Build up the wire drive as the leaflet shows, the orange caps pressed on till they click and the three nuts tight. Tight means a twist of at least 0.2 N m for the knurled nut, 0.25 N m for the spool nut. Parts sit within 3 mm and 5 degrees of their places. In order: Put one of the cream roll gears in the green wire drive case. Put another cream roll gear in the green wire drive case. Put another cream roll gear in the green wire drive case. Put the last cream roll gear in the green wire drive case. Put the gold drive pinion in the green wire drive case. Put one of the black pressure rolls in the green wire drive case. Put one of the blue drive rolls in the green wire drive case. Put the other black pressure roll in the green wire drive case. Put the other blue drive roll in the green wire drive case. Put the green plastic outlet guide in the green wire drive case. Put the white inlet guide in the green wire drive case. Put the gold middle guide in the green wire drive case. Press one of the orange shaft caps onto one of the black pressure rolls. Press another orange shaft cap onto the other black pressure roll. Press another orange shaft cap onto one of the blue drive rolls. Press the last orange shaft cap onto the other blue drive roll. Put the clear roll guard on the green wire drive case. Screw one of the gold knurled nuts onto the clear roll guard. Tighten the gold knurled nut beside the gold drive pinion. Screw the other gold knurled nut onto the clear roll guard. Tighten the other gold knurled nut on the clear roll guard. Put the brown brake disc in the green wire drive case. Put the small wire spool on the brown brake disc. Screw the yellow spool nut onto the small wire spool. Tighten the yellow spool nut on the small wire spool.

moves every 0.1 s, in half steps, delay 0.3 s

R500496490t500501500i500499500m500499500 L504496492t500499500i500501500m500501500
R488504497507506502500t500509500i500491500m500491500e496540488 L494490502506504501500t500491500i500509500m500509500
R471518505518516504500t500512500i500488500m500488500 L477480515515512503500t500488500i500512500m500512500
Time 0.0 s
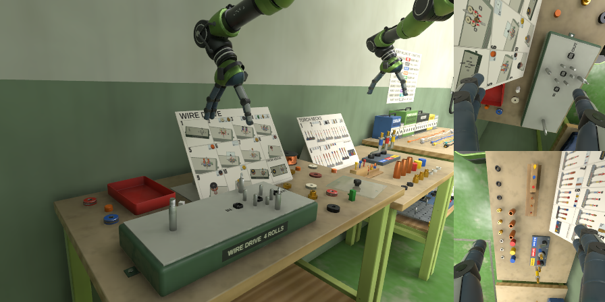C514 R688506583500600500426500567126t500425646i512574647m488574647e677431510 L501524451500600500574500433126t500575645i512426647m488426647e541432403

R445540514529528508500t500511500i500489500m500489500 L461480525525528506500t500489500i500511500m500511500e505556481
R425558524538540511500t500510499i500490499m500490499 L452490526536546508500t500489500i500511500m500511500e505574474
R411572525544550514500t500511500i500489500m500489500 L455506517540558510500t500489500i500511500m500511500
R406578519542560518500t500511500i500489500m500489500 L461516505543566513500t500489500i500511500m500511500
R406582502536566521500t500512500i500488500m500488500 L470524490539570515500t500489500i500511500m500511500
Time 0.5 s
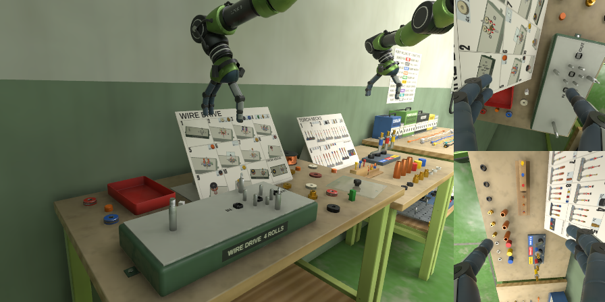C514 R683510586498599510433491574107t500437646i512561647m488561647e675442507 L496521455499600509568507427108t500563646i512438647m488438647e541436402

R409580484530572523500t500511500i500489500m500489500 L480526477535574519500t500489500i500511500m500511500
R414582463520574523500t500511500i500489500m500489500 L491530464527576519500t500489500i500511500m500511500
R419582443511574524500t500511500i500488500m500488500 L500534450523576520500t500489500i500511500m500511500
R426580426503572523500t500512500i500488500m500488500 L507540437516578521500t500489500i500512500m500512500
R432578411493570520500t500512500i500488500m500488500 L515544423511578522500t500488500i500512500m500512500
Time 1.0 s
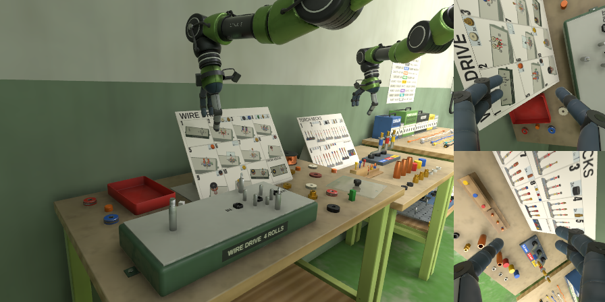C514 R663527590498593537473463589074t500454646i512545647m488545647e670459499 L489526456502593536525534409075t500547646i512455647m488455647e546460392

R438574402487566520500t500504499i500497499m500497499 L521548409505578524500t500496499i500503499m500503499
R441570396483562518500t500513497i500490498m500490498 L527550397501578524500t500487497i500510498m500510498
R443568392481560517500t500504499i500497499m500497499 L531552389494578525500t500497499i500503499m500503499
R444566390479560516500t500511498i500491499m500491499 L533554382489576526500t500489498i500509499m500509499
R444562390477560515500t500497501i500501501m500501501 L537554377484572525500t500502501i500499501m500499501
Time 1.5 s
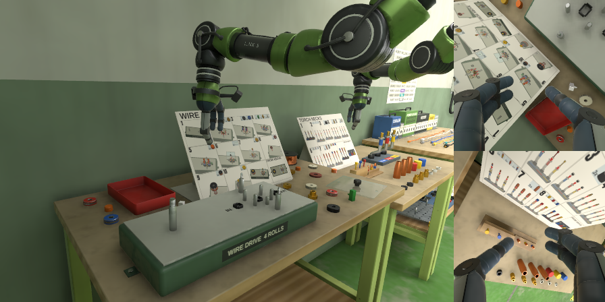C514 R648544574504593536525464590046t500468645i512531646m488531646e666476486 L491535442510590542468543415048t500533645i512468647m488468647e555481378

R445558388477558515500i500502501m500502501 L537554374481568525500t500503501i500499501m500499501
R447554387474554515500 L539552372478564524500
R449552383471552515500t500497501 L539552372475562524500
R455546391473546513500 L540552374473558523500
R463540405476538511500 L541554376470554523500
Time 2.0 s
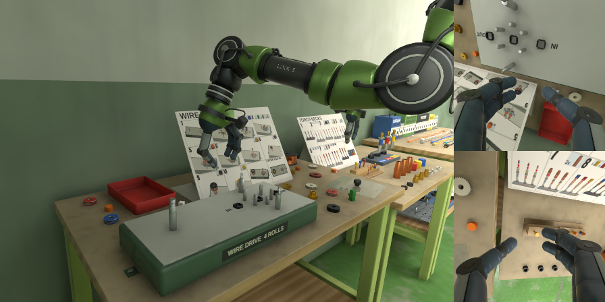C514 R636557552505598519564482575038t500472645i512527646m488527646e665488472 L498546417512596527423526442039t500528645i512472646m488472646e571497361

R475528434482526506500 L542554390473546521500
R487516463 L540554411478534514500
R495506484 L531542441486522508500
L519526468
L507512487497504502500
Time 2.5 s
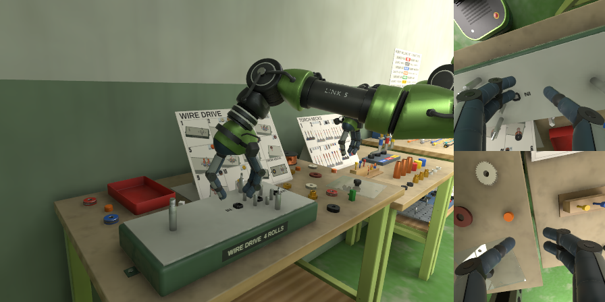C514 R628566532501600501583498555041t500470646i512528646m488528646e666496459 L505557392503600505404504473041t500530645i512472647m488472647e590505345

hold
hold
hold
hold
L502498499
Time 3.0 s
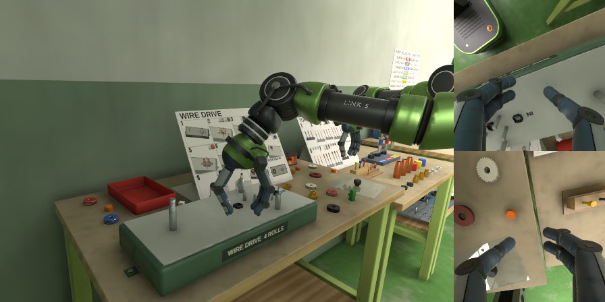C514 R627567531501600500584499554041t500470646i512528646m488528646e666496459 L508562386500600500402500480041t500530645i512472647m488472647e597506340

hold
R502496496 L502498496
hold
L502498496
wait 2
B501501500
B506505497
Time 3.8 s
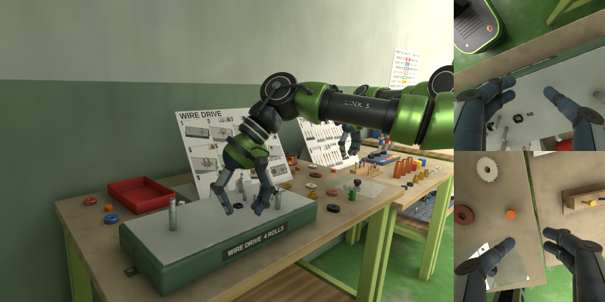C514 R627567531500600500584499554041t500470646i512528646m488528646e666496458 L508562386500600500402500480041t500530645i512472647m488472647e597506340

B516511492
R496500498500500500500 B527519486
B537526482
B544532479
R493500500 B549535476
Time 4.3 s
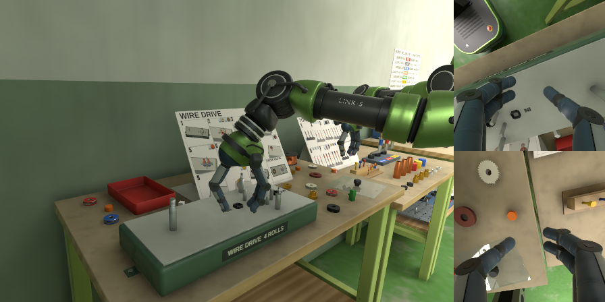C514 R626566532500600500585500553041t500470646i512528646m488528646e663496459 L505561389500600500402500481041t500530645i512472647m488472647e593506341

B552536475
B551535475
B548533476
B542530479
B535525483
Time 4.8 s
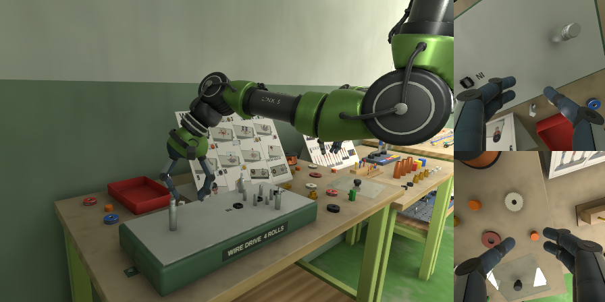C514 R608567538501600500589499546041t500470646i512528646m488528646e642496462 L475562406500600500401500490041t500530645i512472647m488472647e562506351

B526518487
B515511492
hold
hold
hold
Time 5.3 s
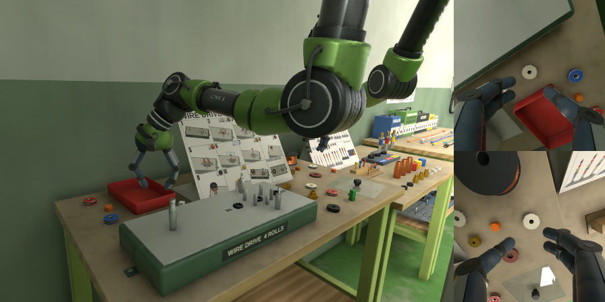C514 R597567544501600500592499539041t500470646i512528646m488528646e624496466 L455562421501600500400501496041t500530645i512472647m488472647e537506360

hold
hold
hold
hold
hold
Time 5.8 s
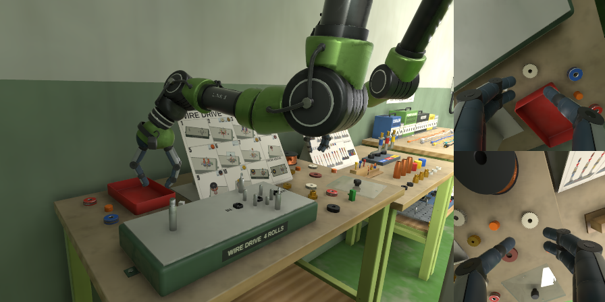C514 R598566544500600500592500539041t500470646i512528646m488528646e623496466 L456561421500600500400500496041t500530645i512472647m488472647e535506361

hold
hold
hold
hold
hold
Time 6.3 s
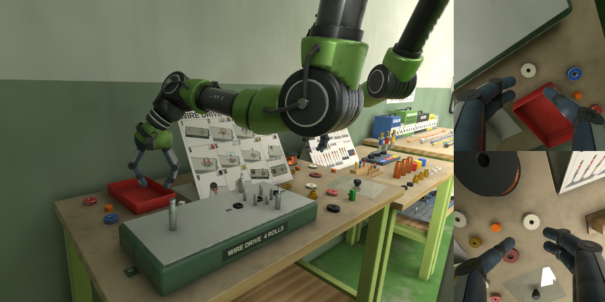C514 R597567544500600500592500539041t500470646i512528646m488528646e623496466 L455562421500600500400500496041t500530645i512472647m488472647e535506361

R499502498 L499502498
R500512497e498514501 L500514497e498514501
R502526496e498530501 L502528496e498530501
R502538496e498542501 L502540496e498542501
R502536499e500540503 L500536497e498540501
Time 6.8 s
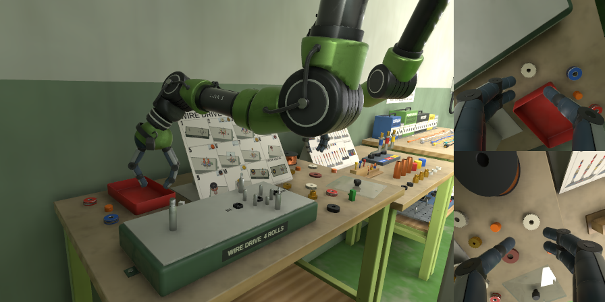C514 R597567544500600500592500539041t500470646i512528646m488528646e623496466 L455562421500600500400500496041t500530645i512472647m488472647e535506361

R500524500e500526503 L500524500e498528501
hold
R500502497
hold
hold
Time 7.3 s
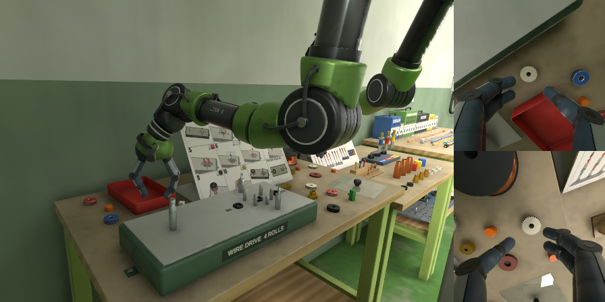C514 R597574544500600500592500539041t500470646i512528646m488528646e623503466 L455569421500600500400500496041t500530645i512472647m488472647e535513361

L500500497
L500500497
L500510497
L499534496
L501554494
L500564493
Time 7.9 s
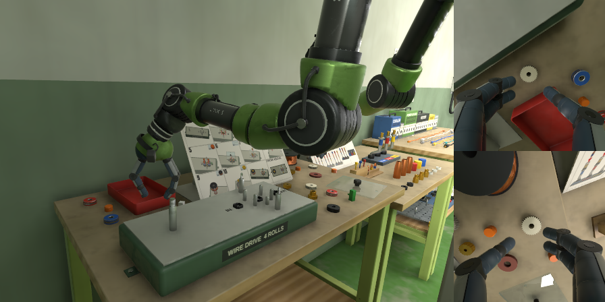C514 R597574544500600500592500539041t500470646i512528646m488528646e623503466 L455569421500600500400500496041t500530645i512472647m488472647e535513361

L501560494
L499552496
L499542496
L500532497
L500522497
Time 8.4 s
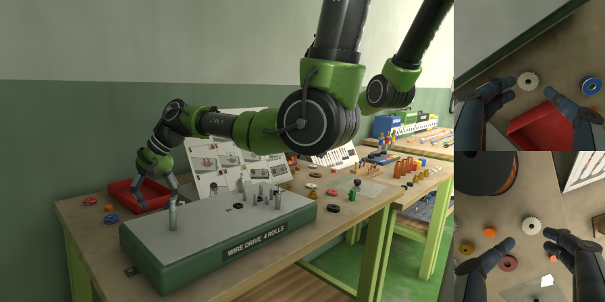C514 R597574544500600500592500539041t500470646i512528646m488528646e623503466 L455579421500600500400500496041t500530645i512472647m488472647e535513361

hold
hold
hold
Lt500497500i500503500m500503500
Lt500496500i500505500m500505500
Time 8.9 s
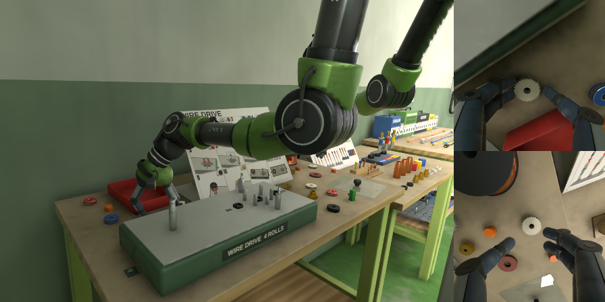C514 R597574544500600500592500539041t500470646i512528646m488528646e623503466 L455585420500600500400500496041t500530645i512472647m488472646e534513362

Lt500496500
Lt500496500i500505500m500505500
Lt500496500i500505500m500505500
Lt500496500i500505500m500505500
Lt500499500i500501500m500501500
Lt500495499i500503499m500503499
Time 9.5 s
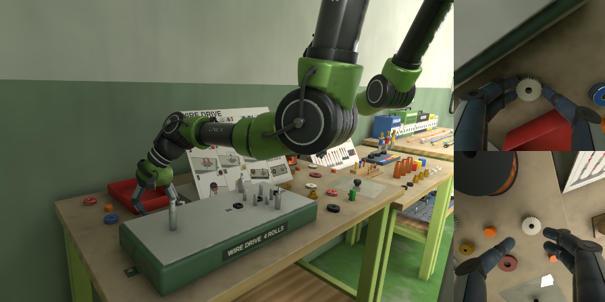C514 R597574544500600500592500539041t500470646i512528646m488528646e623503466 L455585420500600500400500496033t500526645i512476647m488476647e534513362

Lt500491497i500506498m500506498
Lt500489496i500508497m500508497
L502500496
L502482496t500490497i500508498m500509498
R501500494 L500458497500502500500
L500424500500504500500
L502400499500506500500
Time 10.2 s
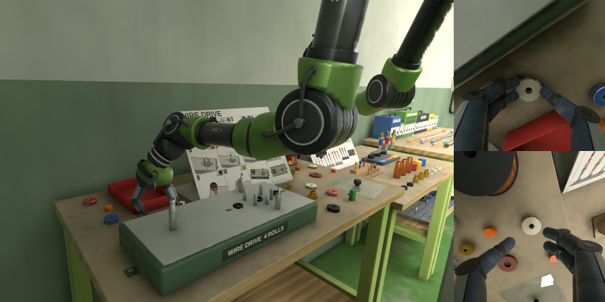C514 R597574544500600500592500539041t500470646i512528646m488528646e623503466 L455585420500600500400500496029t500524645i512478646m488478646e534513362

L517388499500510500500
L539390498500512500500
L573420500500516500500
L604452501500520500500
L627480501499522498500
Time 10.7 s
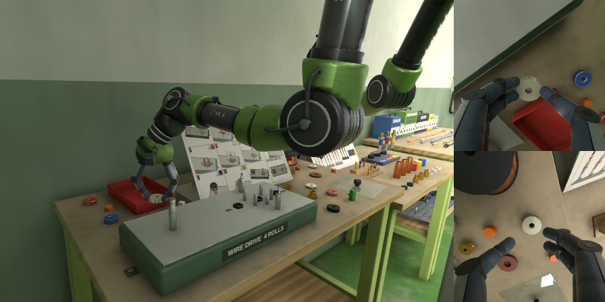C514 R597574544500600500592500539041t500470646i512528646m488528646e623504466 L456568420500600500400500500029t500524645i512478646m488478647e536513360

L635492503499522498500
L636498504500522497500
R499498498 L636500504502522499500
L635500503502522499500
L635498503502524499500
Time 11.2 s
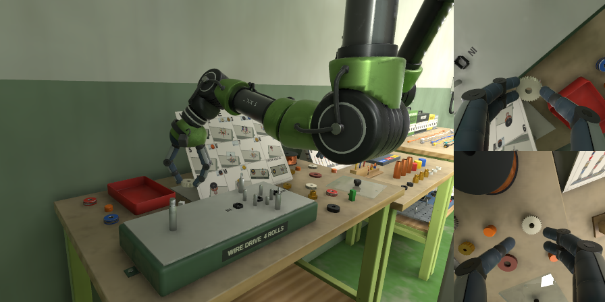C514 R597574544500600500592500539041t500470646i512528646m488528646e623504466 L479560421499600500401499515029t500524645i512478646m488478647e545513350

L635498503500524497500
L638498503499522496500
L631500503499522496500
L622502502499522496500
L594504501499522496500
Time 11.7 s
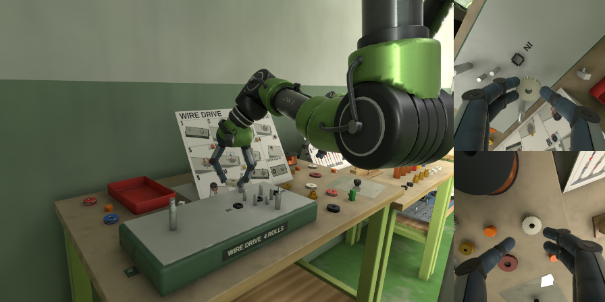C514 R597574544500600500592500539041t500470646i512528646m488528646e623504466 L507559422499600500405499531029t500524645i512478646m488478647e547511334

L566506500499520496500
L536506501
L517504499500508497500
hold
hold
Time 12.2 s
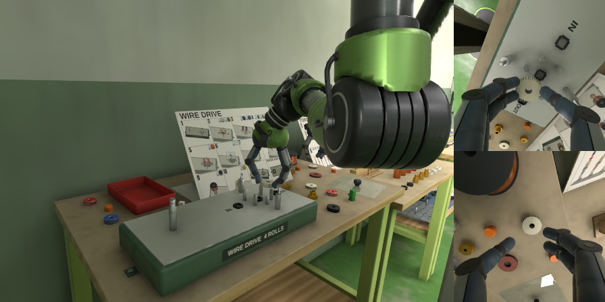C514 R597574544500600500592500539041t500470646i512528646m488528646e623504466 L528560422501600499411501545029t500524645i512478646m488478647e540510329

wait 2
L503502500
L505504504
L506508505501500502500
L504510505
L503514500
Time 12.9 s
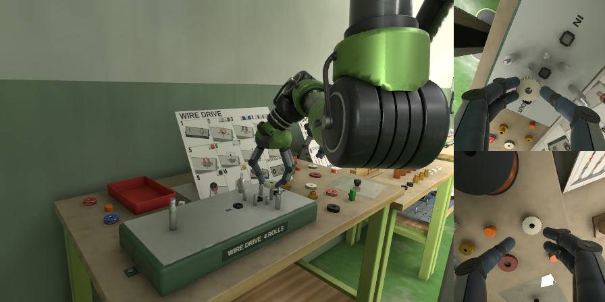C514 R597574544500600500592500539041t500470646i512528646m488528646e623504466 L529560423502600499412502547029t500524645i512478646m488478647e539510329

L500514497
L500514497
L500514497
L500514497
L500514497
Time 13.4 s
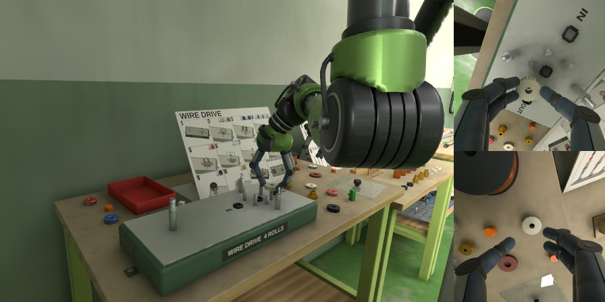C514 R597574544500600500592500539041t500470646i512528646m488528646e623504466 L530563424501600499412501547029t500524645i512478646m488478647e539510330

L500514497
L500514497
L500514497
L500514497
L499514498
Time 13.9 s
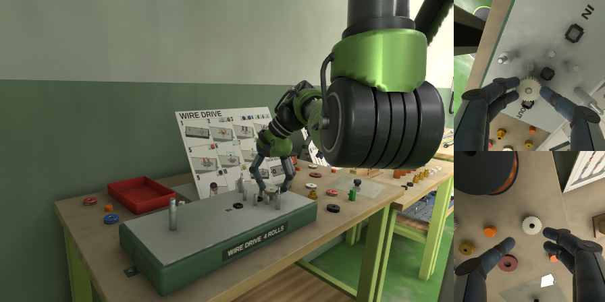C514 R597574544500600500592500539041t500470646i512528646m488528646e623504466 L530566424501600499412501547029t500524645i512478646m488478647e539510329

L499514498
L500512497
L500508497
hold
hold
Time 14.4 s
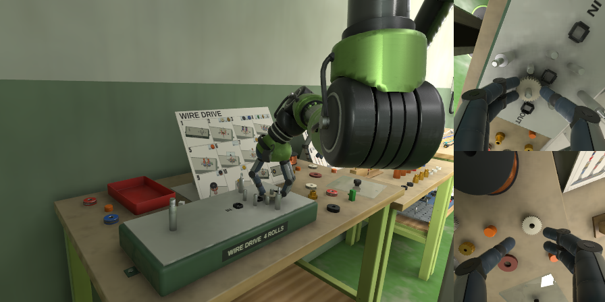C514 R597574544500600500592500539041t500470646i512528646m488528646e623504466 L530569424501600499412501547029t500524645i512478646m488478647e539510329

hold
R500516500 Lt500494499i500506499m500506498
R501532504 Lt500499500i500501500m500502500
R499542508 L502496499t500501500i500499500m500499500
R499542508500498503500 L500492500t500502500i500497500m500497500
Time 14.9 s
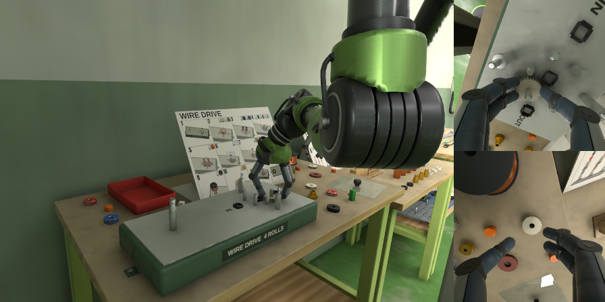C514 R597574544500600500592500539041t500470646i512528646m488528646e623504466 L530570424501600499412501547029t500524645i512478646m488478647e539510329

R499536506 L499476498t500503500i500497500m500497500
R500530503 L500458497501500502500
R500524500 L502444496t500501500i500497500m500497500
R500516500 L502442496
L500458497501500502500
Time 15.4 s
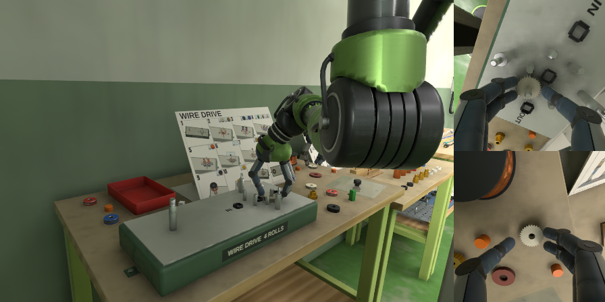C514 R597582546499600500592501540041t500470646i512528646m488528646e622501470 L530568424501600499412501547035t500527645i512475647m488475647e539510330

Lt500501501
L499492498
Lt500501500
hold
hold
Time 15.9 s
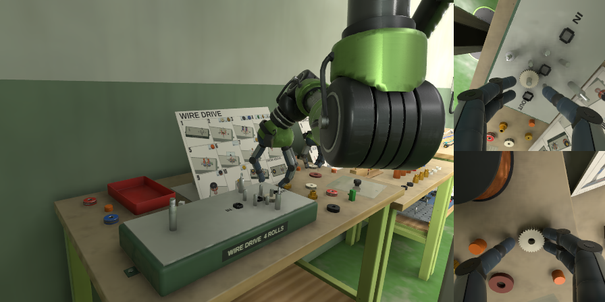C514 R597585546499600500592501540041t500470646i512528646m488528646e622500472 L530559423500600500412500547039t500528645i512472647m488472647e539510329

R500502497500500500500t500505500i500496500m500496500
hold
Rt500505500
Rt500505500i500496500m500496500
Rt500505500i500496500m500496500
Rt500505500i500496500m500496500
Rt500501500i500501500m500501500
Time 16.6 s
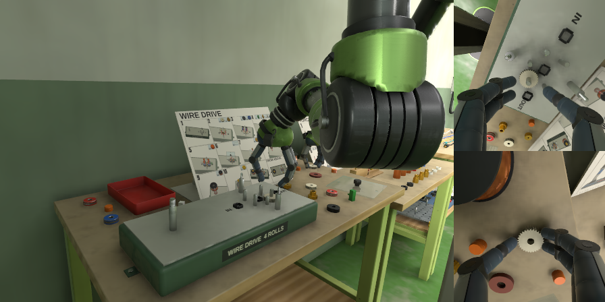C514 R597585546499600500592501540034t500474646i512525646m488525646e622500472 L530559424500600500412500547039t500529645i512472647m488472647e539510329

Rt500505498i500498499m500498499
Rt500509497i500495499m500495499
Rt500512496i500492498m500492498
R497494490i500492498m500492498 L496488491500496500500
R489478478 L486468478500490500500
R476460458i500492498 L466460455500482500500
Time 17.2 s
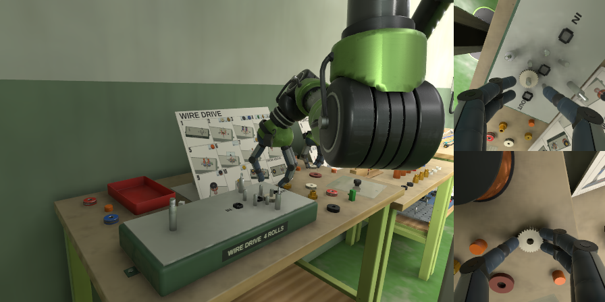C514 R597585546499600500592501540029t500476645i512523646m488523646e622500472 L530559424500600500412500547039t500529645i512472647m488472647e539510329

R463442438m500492498 L443470428500476500500
R451432416 L427486405500470500500
R444426407 L420496395500470500500
R441426399 L428500406500470500500
R440430398 L443506425498474501500
